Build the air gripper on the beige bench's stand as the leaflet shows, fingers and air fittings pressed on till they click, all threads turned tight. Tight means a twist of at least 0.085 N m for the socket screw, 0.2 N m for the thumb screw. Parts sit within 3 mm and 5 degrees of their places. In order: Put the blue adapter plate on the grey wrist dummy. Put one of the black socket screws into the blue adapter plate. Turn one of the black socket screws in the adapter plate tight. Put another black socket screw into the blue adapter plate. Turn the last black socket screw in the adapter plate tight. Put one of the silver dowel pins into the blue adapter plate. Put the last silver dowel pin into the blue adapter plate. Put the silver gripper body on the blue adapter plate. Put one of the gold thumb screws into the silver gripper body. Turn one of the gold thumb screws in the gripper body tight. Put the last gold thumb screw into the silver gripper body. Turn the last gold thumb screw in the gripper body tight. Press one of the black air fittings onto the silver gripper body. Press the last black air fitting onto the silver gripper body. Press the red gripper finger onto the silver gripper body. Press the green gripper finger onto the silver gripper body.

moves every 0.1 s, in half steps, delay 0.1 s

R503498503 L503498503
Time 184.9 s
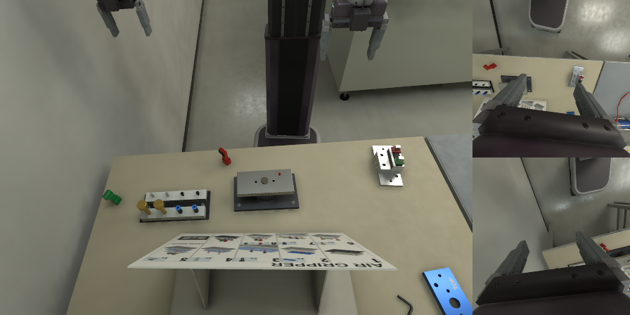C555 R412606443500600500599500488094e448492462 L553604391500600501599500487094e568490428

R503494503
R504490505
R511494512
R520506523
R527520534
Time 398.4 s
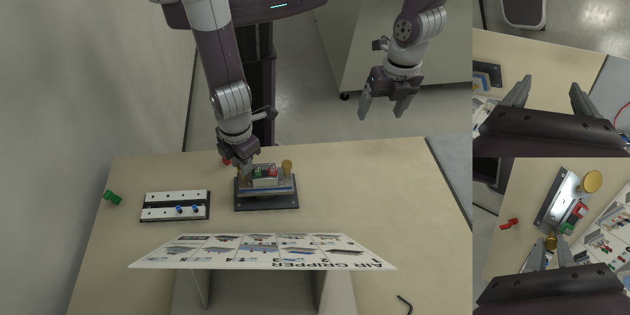C555 R489645345500600500557500418025e476526374 L575635371500600500600500500076e568510388

R497500500500612500500
R497498500500610500500
R496498501500610500500
R496500501500608500500
R497498503501592502500
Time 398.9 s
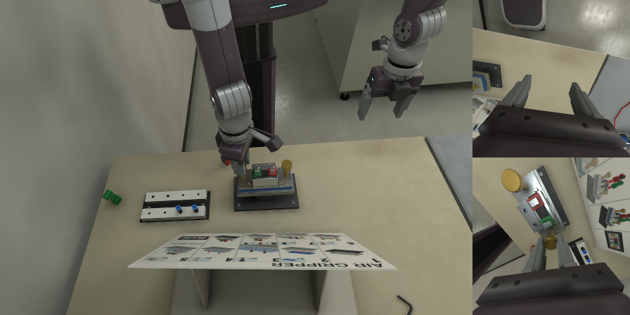C555 R489645345500600500460500409025e476526374 L575635371500600500600500500076e568510388

R497498503501570502510
R497498503500538500507
hold
Re508498488 Le503500492
hold
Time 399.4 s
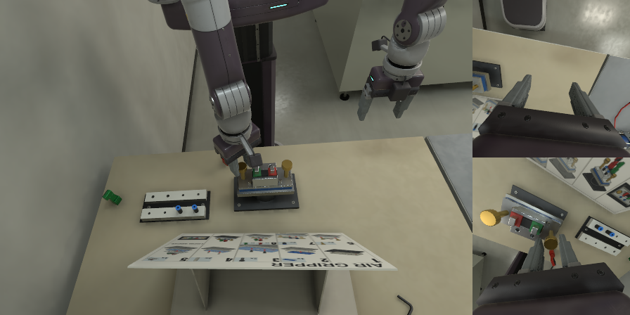C555 R489645345500600500419500441032e476526374 L575635371500600500600500500076e568510388

R498500501500500500500
hold
hold
hold
R498498501500474500500
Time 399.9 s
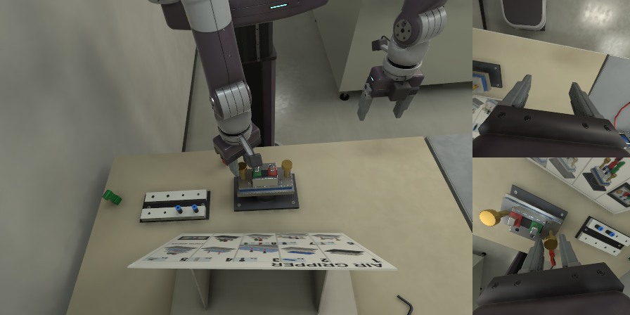C555 R488645345500600500419500441032e476525373 L575635371500600500600500500076e568510387

R498498501500446500500
R498498501500420500500
R500498503500400500500
R500498503500390500500
R498498501500390500500
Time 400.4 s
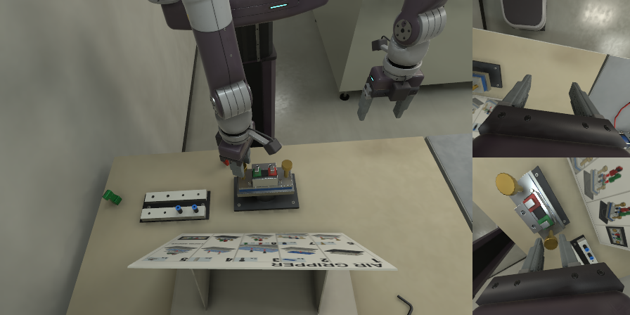C555 R489645345500600500472500404032e476526374 L575635371500600500600500500076e568510387

R498498501500390500500
R497498503502388499500
R497498503502388499500
R498498501500388500500
R498498501499388498500
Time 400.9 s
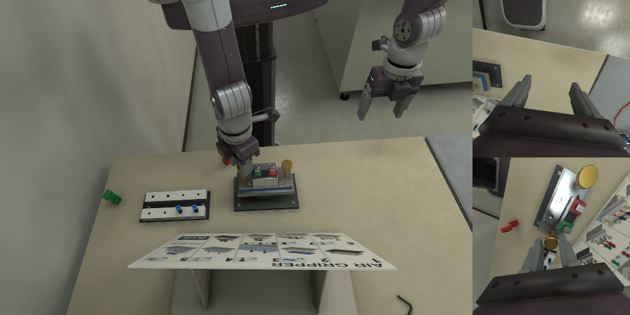C555 R488645345500600500567500426032e476525374 L575635371500600500600500500076e568510387

R498498501502388499500
R498498501500388500500
R498498501500390500500
R498500504500390500500
R498498501500388500500
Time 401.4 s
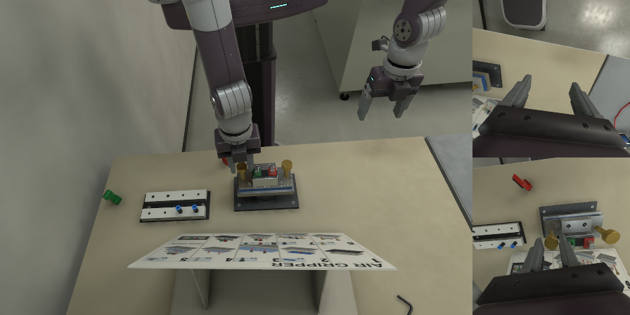C555 R489645345500600500598500519032e476525374 L575635371500600500600500500076e568510387

R498498501500388500500
R498498501500388500500
R498498504500388500500
R498498501502388499500
R498498501502390499500
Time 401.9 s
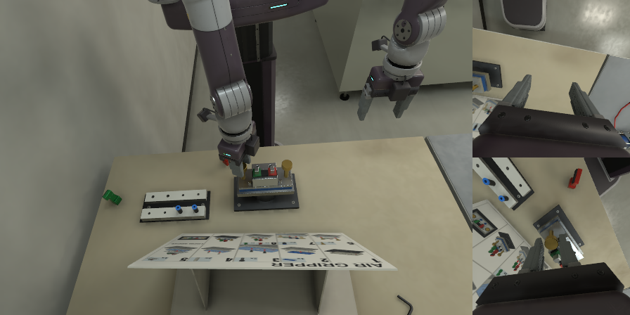C555 R489645345500600500533500594032e476525374 L575635371500600500600500500076e568510387

R498498501500390500500e502498493 Le498502501
R497498503499388498500
R498500504499388498500
R498498501500388500500
R498498501500388500500
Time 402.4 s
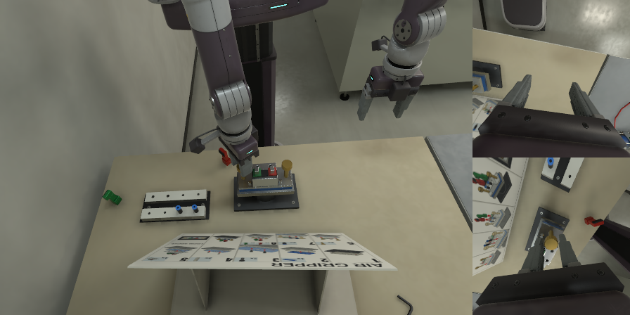C555 R489645345500600500437500577032e476525373 L575635371500600500600500500076e568510388

R498498501499388498500
R498498501499392498500
R498498501500410500500
R498498501500432500500
R498498501500462500500
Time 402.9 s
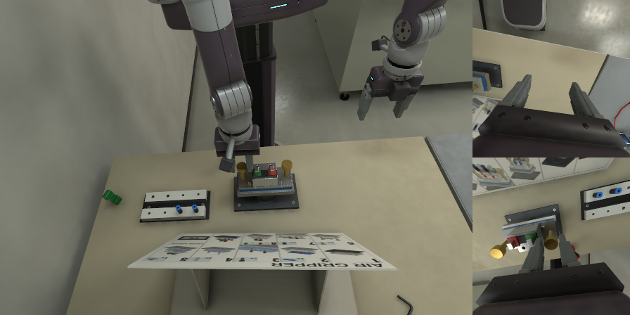C555 R489645345500600500400500495032e477525373 L575635371500600500600500500076e568510388

hold
hold
R500498503500502500468
hold
hold
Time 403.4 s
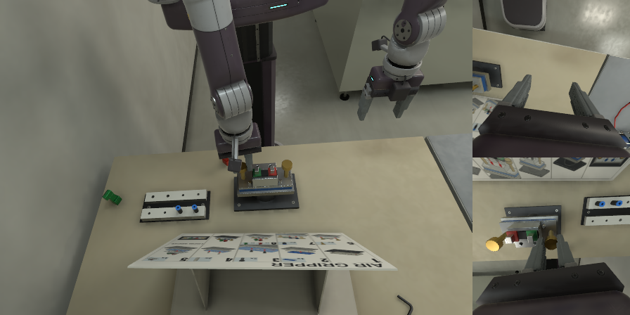C555 R489645345499600500401500485025e477525373 L575635371500600500600500500076e568510388

hold
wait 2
R497498503499524498500
R497498503499552498500
R497498503500580500500
R498498501500600500500
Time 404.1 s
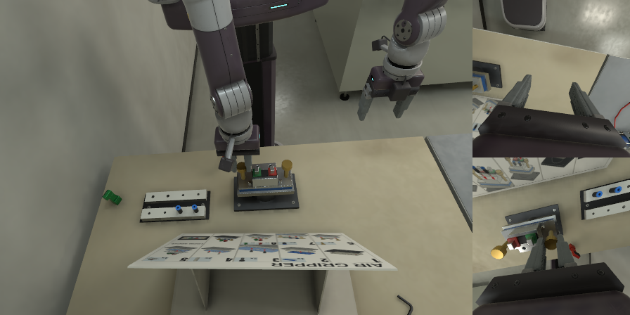C555 R489645345500600500401500510025e477525373 L575635371500600500600500500076e568510388

R498498501500610500500
R498498501500612500500
R498498501500612500500
R498498501500612500500
R498498501500612500500
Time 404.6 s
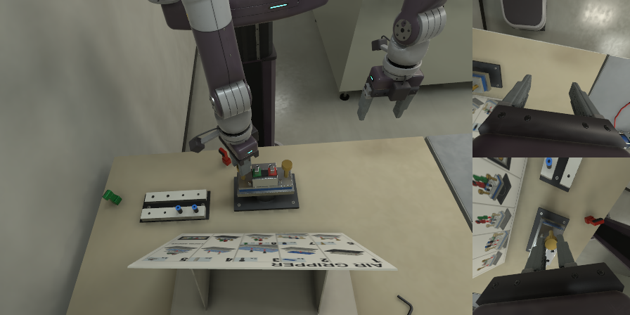C555 R488645345500600500456500590025e476525373 L575635371500600500600500500076e568510388

R498498501500612500500
R498498501500610500500
R498498501500610500500
R498498501500612500500
R500498500501612502500
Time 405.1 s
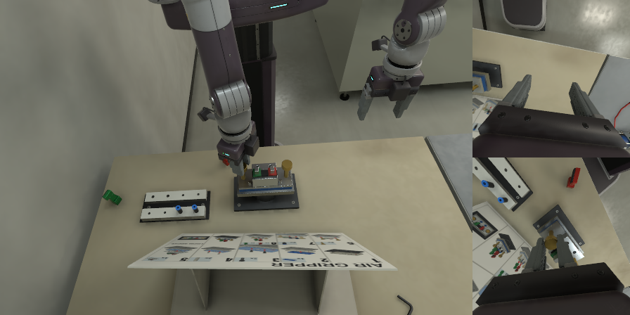C555 R488645345500600500554500584025e476525373 L575635371500600500600500500076e568510388

R500498500501612502500
R500498500500612500500
R499498498498612501500
R497498500498610501500
R497498500498610501500
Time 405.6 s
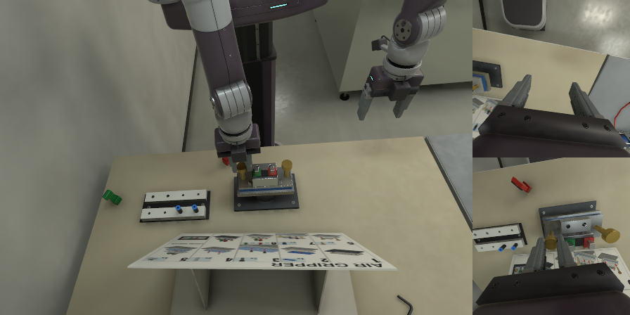C555 R489645345500600501600500496025e476525373 L575635371500600500600500500076e568510388

R497498500498612501500
R497498500498612501500
R497498500498612501500
R497498500500612503500
R497498500500610503500
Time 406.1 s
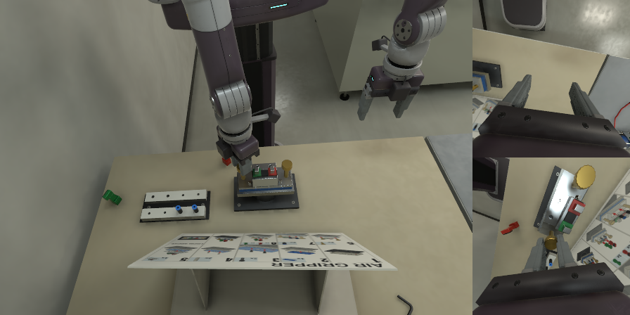C555 R489645345501600500548500412025e476525373 L575635371500600500600500500076e568510388

R497498500500610500500
R497498500500612500500
R496498501500612500500
R496498501500608500500
R496498501501590502500
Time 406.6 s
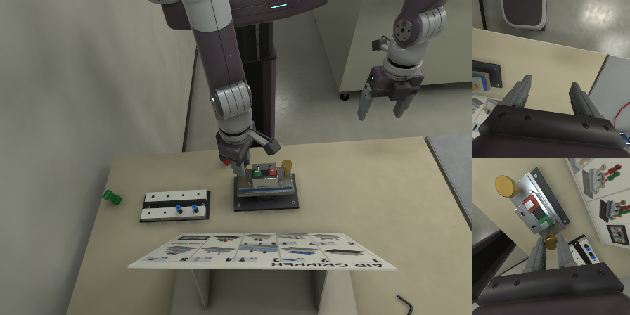C555 R489645345501600500450500413025e476525373 L575635371500600500600500500076e568510388

R497498503501568502510
R497498503500538500507
hold
hold
hold
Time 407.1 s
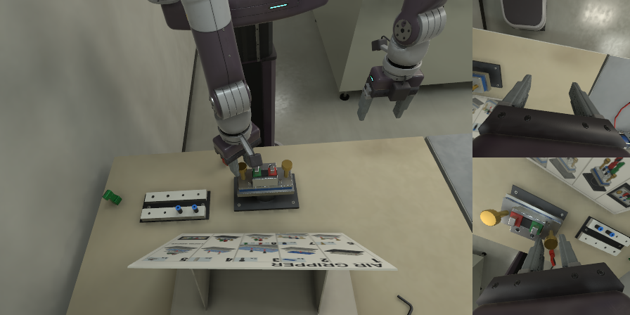C555 R489645345501600500419500441032e476525373 L575635371500600500600500500076e568510388

hold
R498500501500476500500
R498500501500448500500
R498498501500418500500
R498498501500400500500
R498498501500390500500
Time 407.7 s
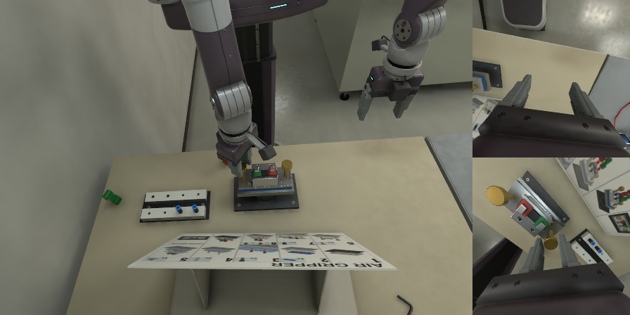C555 R489645345500600500453500412032e476526373 L575635371500600500600500500076e568510388

R498498504500388500500
R498498504499390498500
R498498501502390499500
R498498501502388499500
R498498501500388500500
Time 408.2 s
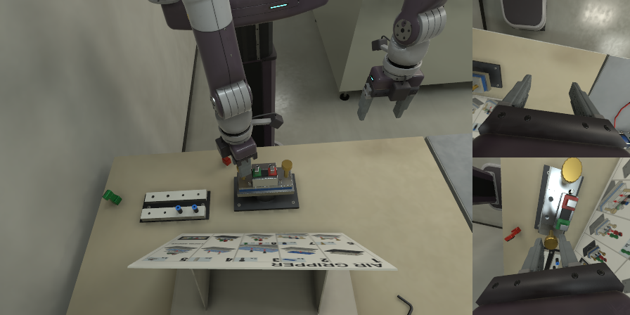C555 R489645345500600500551500414032e476526373 L575635371500600500600500500076e568510388

R497498503500388500500
R497498503500388500500
R498498501500390500500
R498498501502388499500
R498498501502388499500
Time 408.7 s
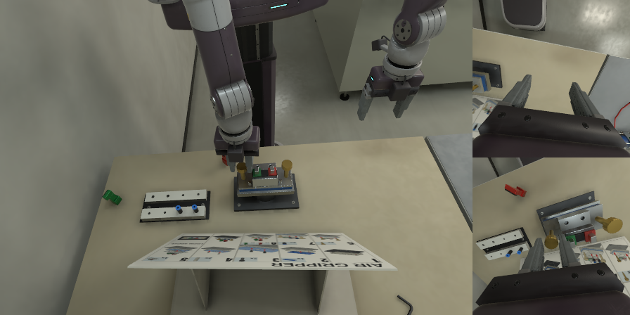C555 R489645345500600500600500499032e476525374 L575635371500600500600500500076e568510388

R498498501500388500500
R500498503499388498500
R498498504500388500500
R497498503500390500500
R498498501500390500500
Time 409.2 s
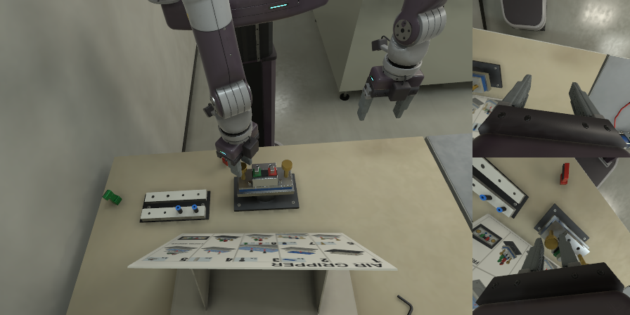C555 R489645345500600500552500586032e476525374 L575635371500600500600500500076e568510388

R498500501500388500500
R498500501500388500500
R498498501500388500500
R498498501499388498500
R498498501500388497500
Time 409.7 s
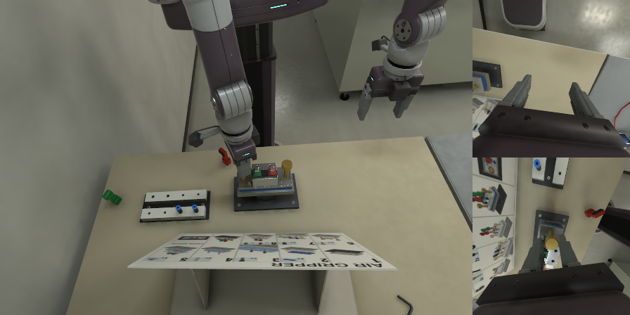C555 R489645345500600500453500588032e476526374 L575635371500600500600500500076e568510388

R497498503500390500500
R497498503500388500500
R500498503500392500500e502498493 Le498502501
R498498501500410500500
R498498501500434500500
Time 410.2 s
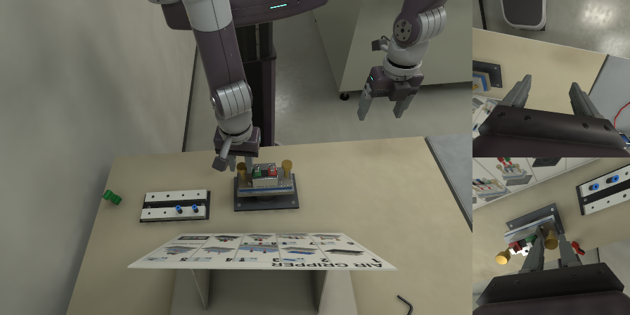C555 R489645345500600500400500509032e476525373 L575635371500600500600500500076e568510388

R498498501499464498500
hold
R497498503500498500500
R498498501500500500468
hold
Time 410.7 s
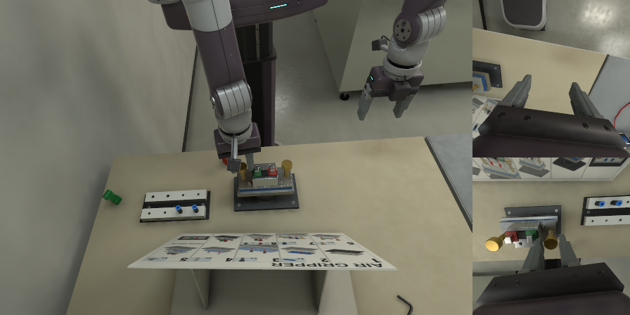C555 R488645345500600500401500485032e477525373 L575635371500600500600500500076e568510388

hold
hold
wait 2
R497498503500526500500
R497498503500554500500
R497498503500582500500
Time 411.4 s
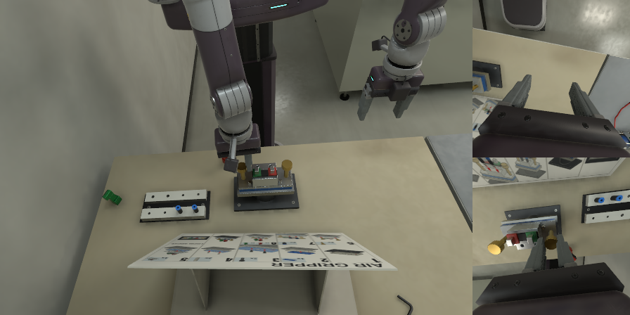C555 R489645345500600500400500498025e477525373 L575635371500600500600500500076e568510388

R498498501500600500500
R498498501500608500500
R498498501500612500500
R498498501500612500500
R498498501500612500500
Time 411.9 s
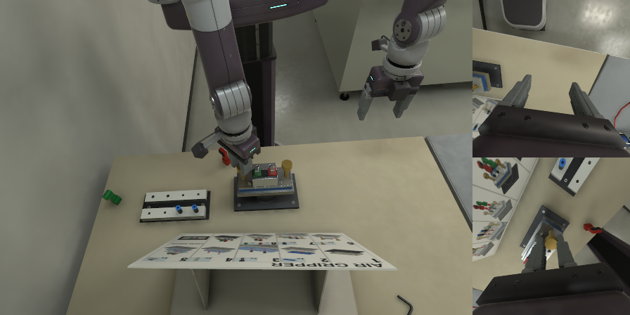C555 R488645345500600500439500580025e476525373 L575635371500600500600500500076e568510388

R498498501500612500500
R498498501500612500500
R498498501500612500500
R500498500500612500500
R500498500500610500500
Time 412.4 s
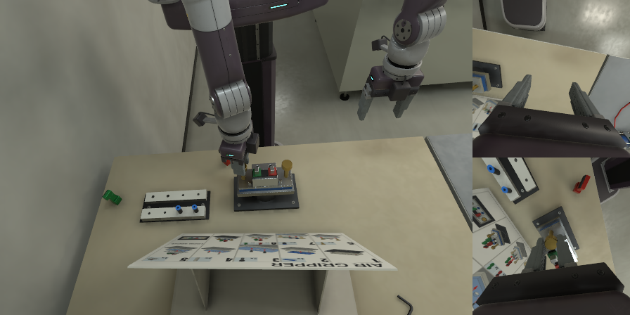C555 R488645345500600500537500593025e476525373 L575635371500600500600500500076e568510388

R500498500500610500500
R500498500500612500500
R499498498500612500500
R497498500500612500500
R497498500498612501500
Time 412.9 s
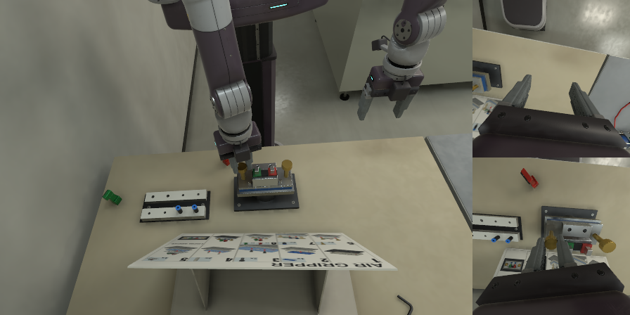C555 R489645345500600500599500516025e476525373 L575635371500600500600500500076e568510388

R497498500498612501500
R497498500498610501500
R497498500500610500500
R497498500500612500500
R497498500500612503500
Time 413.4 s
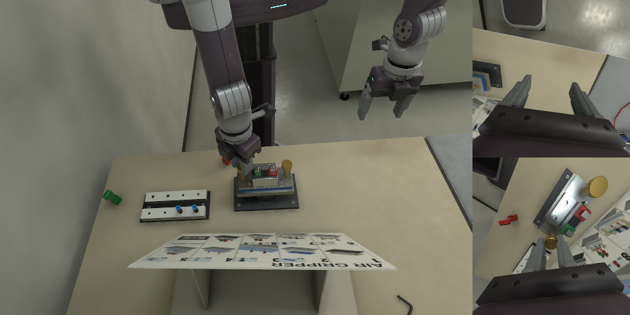C555 R489645345501600500565500424025e476525373 L575635371500600500600500500076e568510388

R497498500500612503500
R497498500500610500500
R497498500500612500500
R496498501500612500500
R496498501500608500500
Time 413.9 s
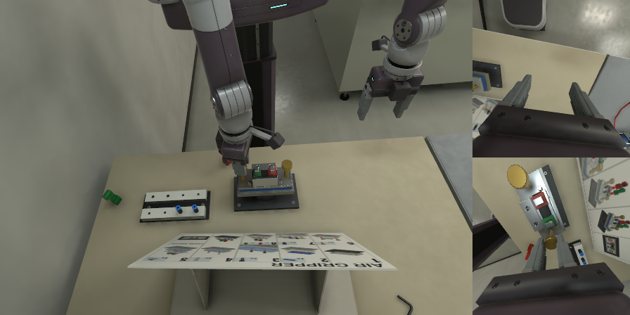C555 R489645345500600500468500405025e476525373 L575635371500600500600500500076e568510388

R496498501500592500500
R497498503500570500510
R497498503500538500507
hold
hold
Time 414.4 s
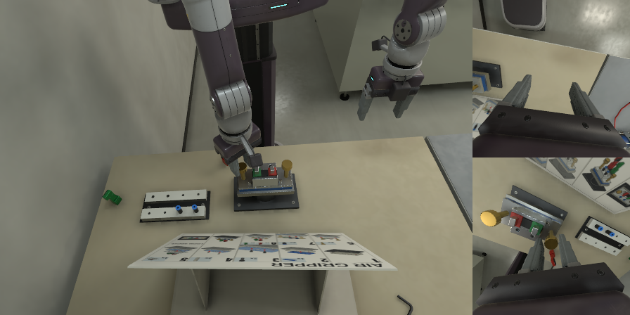C555 R489645345500600500418500442032e476525373 L575635371500600500600500500076e568510388

R497500503500500500500
hold
R498498501
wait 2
R500498503500474500500
R500498503500444500500
R497498503500416500500
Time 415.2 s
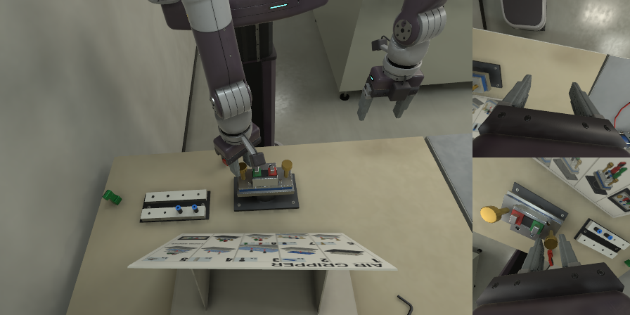C555 R489645345500600500427500432032e476525373 L575635371500600500600500500076e568510388

R497498503500400500500
R498500501500392500500
R498500501500388500500
R498498501502388499500
R498496501502388499500
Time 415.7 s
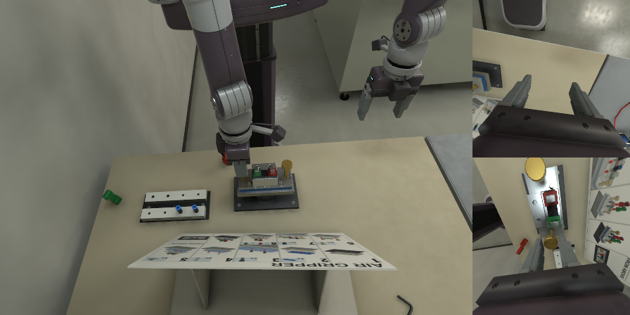C555 R489645345500600500512500401032e477526373 L575635371500600500600500500076e568510388

R498498501499388498500
R500498503499390498500
R498498504500390500500
R497498503500388500500
R498498501500388500500
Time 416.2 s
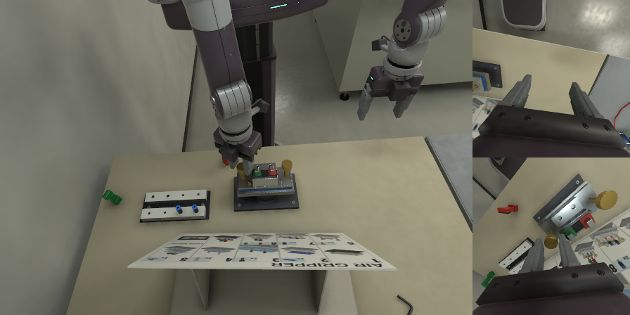C555 R489645345500600500591500459032e476525374 L575635371500600500600500500076e568510388

R498498501500388500500
R498498501500390500500
R497498503500388500500
R497498503500388500500
R498498501500390500500
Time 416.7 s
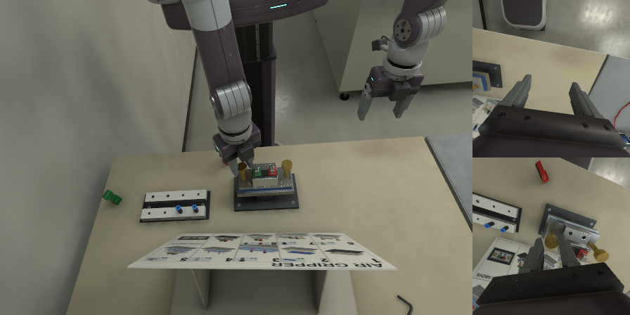C555 R488645345500600500582500558032e476525374 L575635371500600500600500500076e568510388

R498498501500390500500
R500500503500388500500
R500498503500388500500
R498498501500392500500
R498498501500408500500
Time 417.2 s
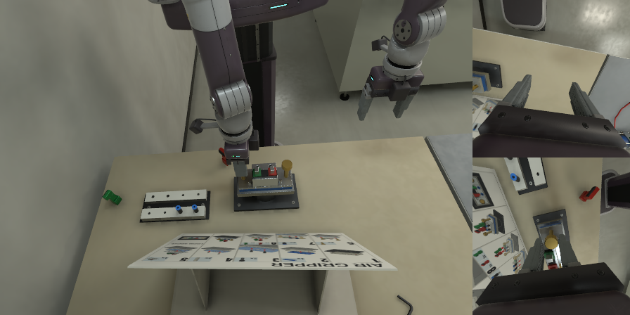C555 R489645345500600500493500600032e476525374 L575635371500600500600500500076e568510388

R497498503500430500500
R497498503500460500500
hold
hold
R498498501500502500468
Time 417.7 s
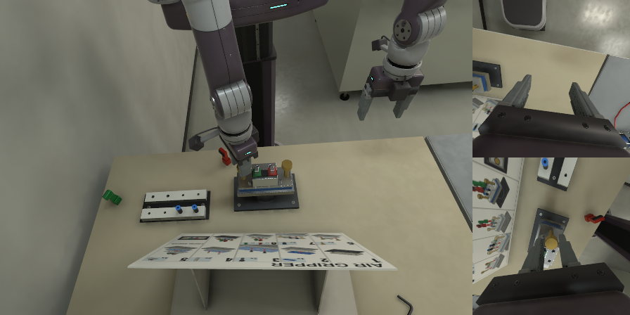C555 R488645345500600500452500588032e476525374 L575635371500600500600500500076e568510388

hold
hold
hold
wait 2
R500500503499522498500
R500500503499546498500
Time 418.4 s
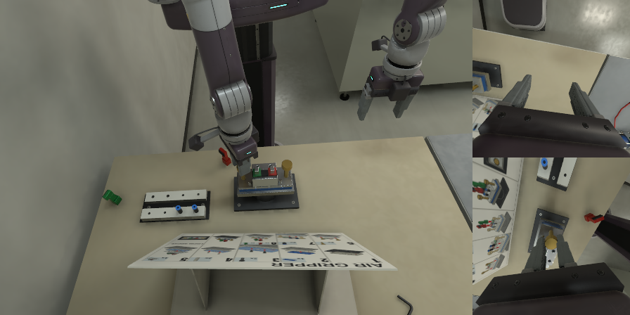C555 R488645345500600501454499589025e476525374 L575635371500600500600500500076e568510388

R498500501500574500500
R498500501500594500500
R498500501498604501500
R500500500498606501500e505498493 Le498500501
R500500500500608500500
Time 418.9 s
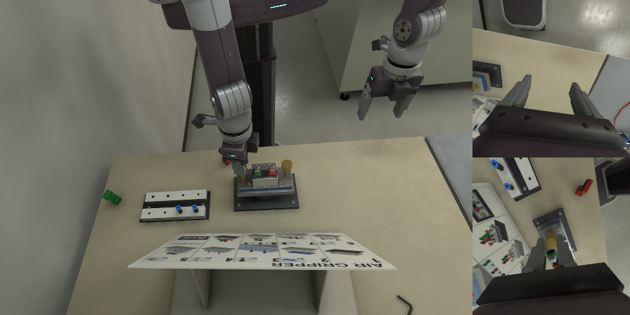C555 R488645345500600500530500595025e476525374 L575635371500600500600500500076e568510388

R500500500499608498500
R500500500497606500500
R500500500498606501500
R499498498498606501500
R499498498498606501500
